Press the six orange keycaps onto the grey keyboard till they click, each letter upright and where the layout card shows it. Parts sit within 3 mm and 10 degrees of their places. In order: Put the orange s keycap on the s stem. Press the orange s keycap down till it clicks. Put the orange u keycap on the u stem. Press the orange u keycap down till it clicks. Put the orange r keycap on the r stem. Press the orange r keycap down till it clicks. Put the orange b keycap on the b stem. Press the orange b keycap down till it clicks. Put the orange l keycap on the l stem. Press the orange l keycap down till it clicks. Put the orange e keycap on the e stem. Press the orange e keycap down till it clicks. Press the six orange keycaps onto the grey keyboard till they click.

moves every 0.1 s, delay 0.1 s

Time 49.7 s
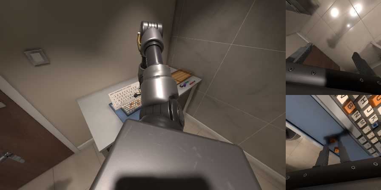C539 R511648388513599502489500599025e508516379 L357628273500600500472500404110e412599224 E426539

R501508499
R501507500
R501505500
R500502500500500500487
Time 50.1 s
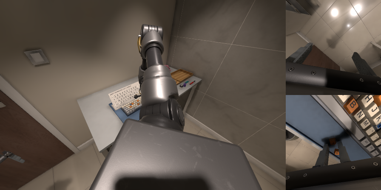C539 R511651387513599501489500599025e508519381 L357628273500600500472500404110e412599224 E426539

hold
hold
R500500500
R500499500
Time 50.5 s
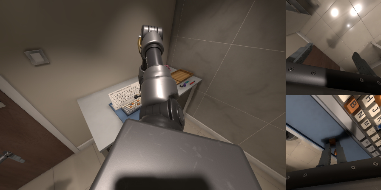C539 R511651387513599501489500599014e508520381 L357628273500600500472500404110e412599224 E426539

R499492500
R498484499
R497478499500501500500
R496477500500505499500
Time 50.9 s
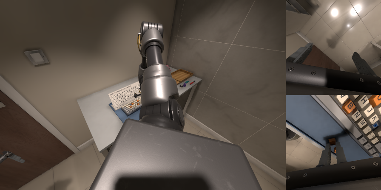C539 R511647387513599501489500599014e508517379 L357628273500600500472500404110e412599224 E426539

R495482505500519499500e496485492
R494488509500533500500e501493496
R493492513500544500500e508498499
R493494514500548500500e513502501
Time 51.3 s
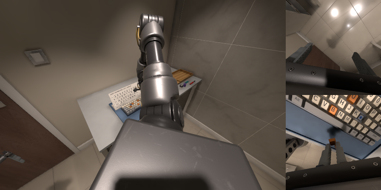C539 R508640390514599497521500598014e507510376 L357628273500600500472500404110e412599224 E426539

R492495514500551500500e516505503
R492496514500551500500e518506504
R492497514500551500500
R492498515500551500500
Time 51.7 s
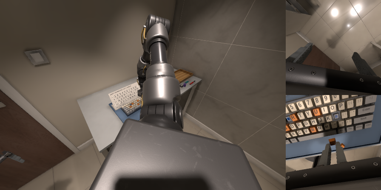C539 R505638396508599488581500558014e514512377 L357628273500600500472500404110e412599224 E426539

R491499515500551500500
R491500516500551500500
R491501516501551500500
R491502516501550500500
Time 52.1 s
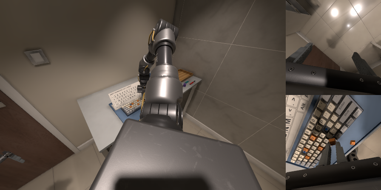C539 R501638403498599486599500488014e523516379 L357628273500600500472500404110e412599224 E426539

R492503515500547499500
R493505513500543500500e511513503
R494506509500531500500
R496507505500518500500
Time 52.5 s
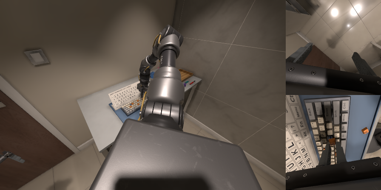C539 R498640408490599490572500431014e530522380 L357628273500600500472500404110e412599224 E426539

R498504502500508500500
R499502501500503500500
hold
hold
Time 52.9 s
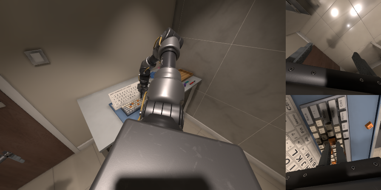C539 R497641410489599491564500423014e531525381 L357628273500600500472500404110e412599224 E426539

R500502499501501500500
R499505499
R499506499500501500500
R500505500
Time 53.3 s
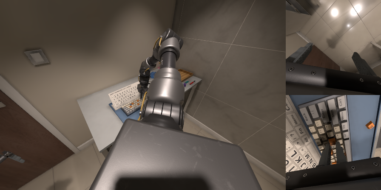C539 R497643409489599492563500422014e531525381 L357628273500600500472500404110e412599224 E426539

R500504499
R500502499500500500506
hold
hold
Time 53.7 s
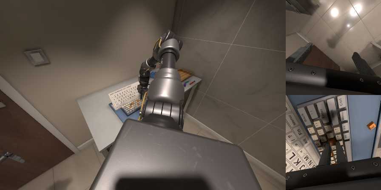C539 R497644409489599491562500422014e531527381 L357628273500600500472500404110e412599224 E426539

hold
hold
R502498502502500497500
R504496503505499494500
R506497504506499493500
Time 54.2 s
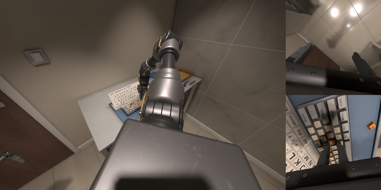C539 R497644410491599492562500422020e531527382 L357628273500600500472500404110e412599224 E426539

R505498504506499493480
R503500502504499495500
R501500501
hold
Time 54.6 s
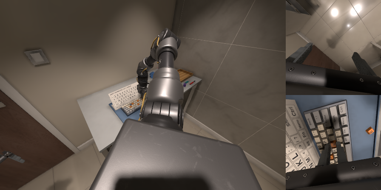C539 R499643411500600500564500423010e528525382 L357628273500600500472500404110e412599224 E426539

hold
R500503500
R500507500
R501509500
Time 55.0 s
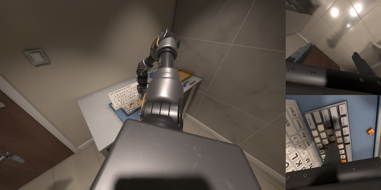C539 R499644411500600500564500423000e528526382 L357628273500600500472500404110e412599224 E426539

R501509500
R500509499
R500512499
R500513499
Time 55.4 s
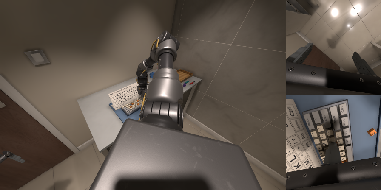C539 R499645412500600501564501423000e528528383 L357628273500600500472500404110e412599225 E426539

hold
hold
hold
R501506499
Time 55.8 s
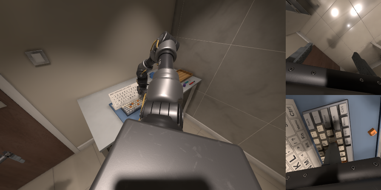C539 R499646412500600501564501423000e528528384 L357628273500600500472500404110e412599225 E426539

R500501499 L500500502
R501495499
R501489498499502500500
R506486493499509501500
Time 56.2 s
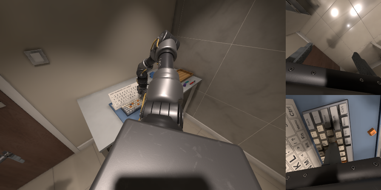C539 R499645411500600500564500423000e528527382 L357628272500600500472500404110e412599224 E426539

R511488486499517502525
R518494478499527504500
R522500474498535505500
R524504471498538506500
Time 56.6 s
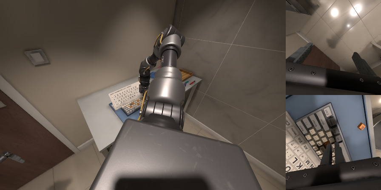C539 R504641406497600499545501410016e534521379 L357628273500600500472500404110e412599224 E426539

R524506471499538505500 L500500500
R522508473499536505500
R518511478500531504500
R512512485500521503500
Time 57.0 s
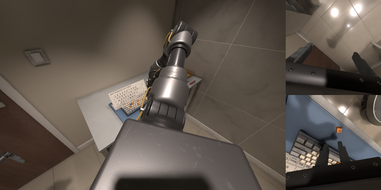C539 R513643395489599501492500400025e544518375 L357628273500600500472500404110e412599224 E426539

R506511492500512502500
R503507496
hold
R500500499500500500500
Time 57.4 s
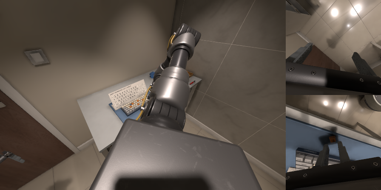C539 R516647390487599504470500404025e546520374 L357628273500600500472500404110e412599224 E426539

hold
R500501500
R499504501
R499507501
R499508501
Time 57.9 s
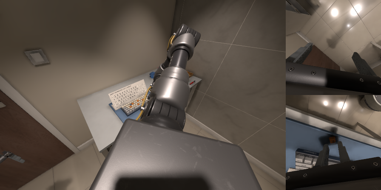C539 R516648390487599504470500405025e546521375 L357628273500600500472500404110e412599224 E426539

R499507501
R499504500
R500502500500501500487
hold
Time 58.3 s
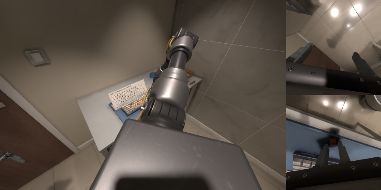C539 R516651391487599504470500404025e546524376 L357628273500600500472500404110e412599224 E426539

R500500500500500500500
hold
hold
R499497500
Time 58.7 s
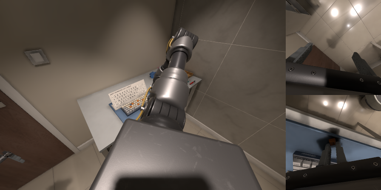C539 R516651391487599504470500405015e546524376 L357628273500600500472500404110e412599224 E426539

R499493501
R500484501
R500478499500501500500
R492476500500504500500e497480492
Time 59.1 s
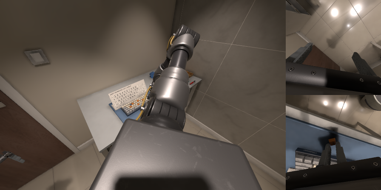C539 R516647391487599504470500405015e546521375 L357628273500600500472500404110e412599224 E426539

R479479502500509500500
R461485505500515500500
R446489508500519500500
R440494509500521500500
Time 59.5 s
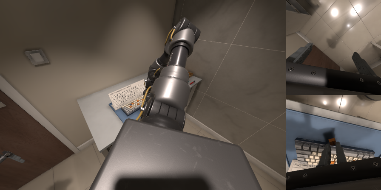C539 R505639393487599506455500411015e544516373 L357628273500600500472500404110e412599224 E426539

R439497509500523500500
R442501508500522500500
R446504509500519500500
R462507507500513500500
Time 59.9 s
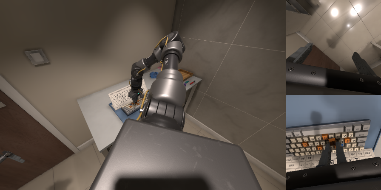C539 R480638396490599510430500429014e536528381 L357628273500600500472500404110e412599224 E426539

R477509504500508500500
R490505501501504500500
R497501500
hold
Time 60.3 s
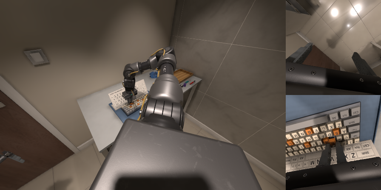C539 R472641398492599510423500437014e532545385 L357628273500600500472500404110e412599224 E426539

hold
R499503500
R499506499500499501500
R499507499
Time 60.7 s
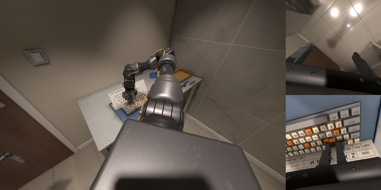C539 R472642398492599511423500436014e532545385 L357628273500600500472500404110e412599224 E426539

R500505500
R500503500
R500502500500500500506
hold
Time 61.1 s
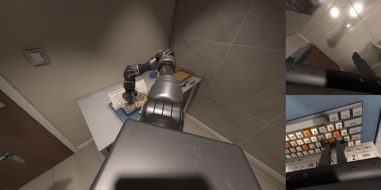C539 R471644398491599511423500436014e532547386 L357628273500600500472500404110e412599224 E426539

hold
hold
hold
hold
R500499499500500499500
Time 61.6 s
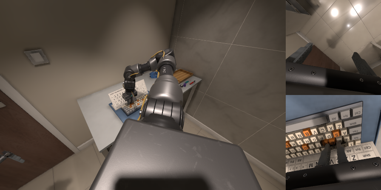C539 R471644398491599511423500436021e532547386 L357628273500600500472500404110e412599224 E426539

R501498498497500497500
R504496497494501495500
R507497497493501494500
R506499495493500494480e497535501
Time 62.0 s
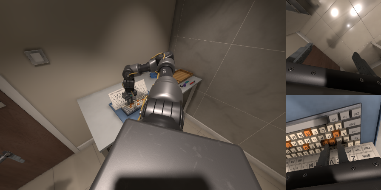C539 R472643397494600507423500436020e532552386 L357628273500600500472500404110e412599224 E426539

R502501495e496528500
R499500498498500498500e496513500
Re498504500
R500500500
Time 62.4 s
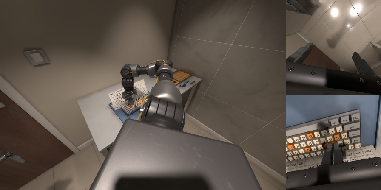C539 R473643396500600500423500436000e530562386 L357628273500600500472500404110e412599224 E426539

R501504499
R501507499
R500508500
R500509500
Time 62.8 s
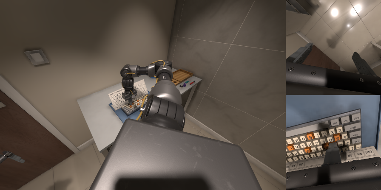C539 R473645396500600500423500436000e530562386 L357628273500600500472500404110e412599224 E426539

R500509500
R500512500
R500513500
hold
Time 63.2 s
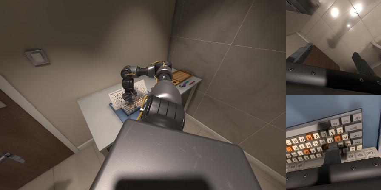C539 R473646397500600500423500436000e530563387 L357628273500600500472500404110e412599225 E426539

hold
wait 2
R500506500
R500501500
R500495500
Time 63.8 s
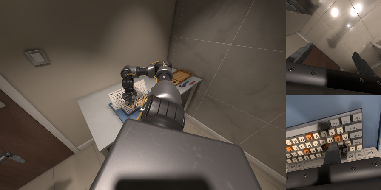C539 R473645396500600500423500436000e530563387 L357628273500600500472500404110e412599225 E426539

R500489499
R500487499
R500489499
R501491499
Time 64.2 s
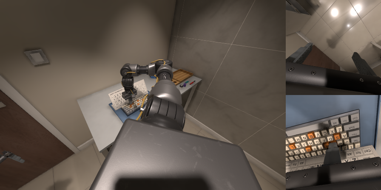C539 R473642396500600500423500436000e530561386 L357628273500600500472500404110e412599224 E426539

R504492501500501500500
R505491501e504478500 Le499500500
R501490499500500500500e499476500
R497491497500499500500e495480500
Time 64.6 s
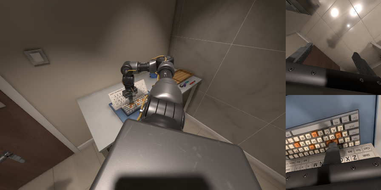C539 R475638396500600500422500437000e531555386 L357628273500600500472500404110e412599224 E426539

R496491497e497487500
R499491499e499492499
R502481497500500500540e503477498
R507461492500500500540e504443491
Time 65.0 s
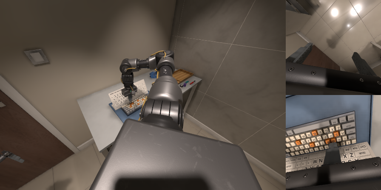C539 R474634395500600500423500437000e531548386 L357627273500600500472500404110e412598224 E426539

R511443487500500500540e506419482
R515442482500500500540e512430477
R514452482499500500540
R513469486499500500540
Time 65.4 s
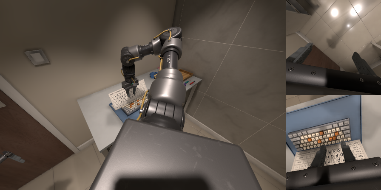C539 R478613390500600501423500436048e533523380 L357628273500600500472500404110e412599225 E426539

R509486492499500500540
R504495496499500500540
R500498498500500499526
R500499499500500499500
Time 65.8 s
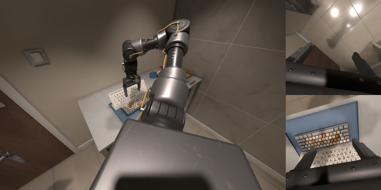C539 R481607386500600500423500436105e538516375 L357628273500600500472500404110e412599224 E426539

R500500500
hold
hold
hold
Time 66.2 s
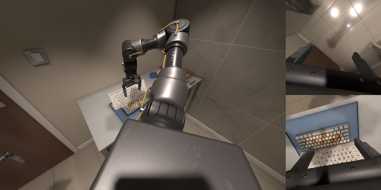C539 R481607386500600500423500436110e537516376 L357628273500600500472500404110e412599224 E426539

hold
hold
hold
hold
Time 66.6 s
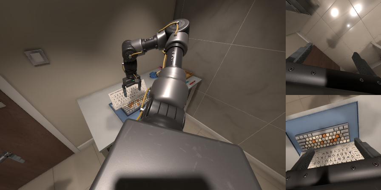C539 R481607386500600500423500436110e538516376 L357628273500600500472500404110e412599224 E426539

hold
hold
hold
hold
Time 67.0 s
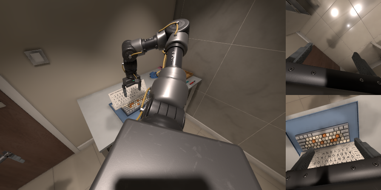C539 R481607386500600500423500436110e538516376 L357628273500600500472500404110e412599224 E426539

hold
hold
hold
hold
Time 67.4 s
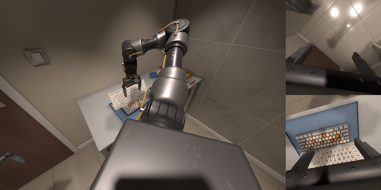C539 R481607386500600500423500436110e538516376 L357628273500600500472500404110e412599224 E426539

done
